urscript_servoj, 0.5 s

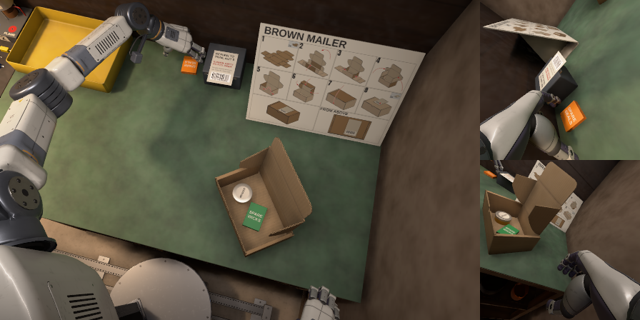R joints 15 46 -33 124 38 -58 14, 478 -149 1002, 14 10 -98, 81 57 17, 60, tips 15 9 124, 21 84 125, 4 84 125, -13 85 122, -28 87 109. L joints 13 59 -1 52 91 -58 -81, 495 663 926, 13 20 -97, -84 55 0, 96, tips 15 11 123, 24 -104 125, 6 -105 125, -10 -40 66, -22 -39 59. Torso joints 842. Base. Camera 357 -27 1871, 15 29 -94, 90 -43 1
servoj([0.2681, 0.7994, -0.5745, 2.1574, 0.6641, -1.0144, 0.2425]) # right
rq_move(95) # right
set_thumb([0.015, 0.009, 0.124]) # right
set_index([0.021, 0.084, 0.125]) # right
set_middle([0.004, 0.084, 0.125]) # right
set_ring([-0.013, 0.085, 0.122]) # right
set_little([-0.028, 0.087, 0.109]) # right
servoj([0.2290, 1.0279, -0.0229, 0.9162, 1.5848, -1.0038, -1.4152]) # left
rq_move(0) # left
set_thumb([0.015, 0.011, 0.123]) # left
set_index([0.024, -0.104, 0.125]) # left
set_middle([0.006, -0.105, 0.125]) # left
set_ring([-0.010, -0.040, 0.066]) # left
set_little([-0.022, -0.039, 0.059]) # left
set_torso([0.842])
set_base([0.000, 0.000, 0.0000])

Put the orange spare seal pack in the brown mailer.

set_index([0.021, 0.085, 0.126]) # right
set_middle([0.003, 0.085, 0.125]) # right
set_ring([-0.013, 0.085, 0.121]) # right
servoj([0.2560, 0.9846, -0.0310, 0.8421, 1.5791, -0.9883, -1.4849]) # left
set_index([0.024, -0.103, 0.125]) # left
set_middle([0.006, -0.104, 0.126]) # left
set_little([-0.021, -0.039, 0.059]) # left
set_base([0.000, 0.000, 0.0004])
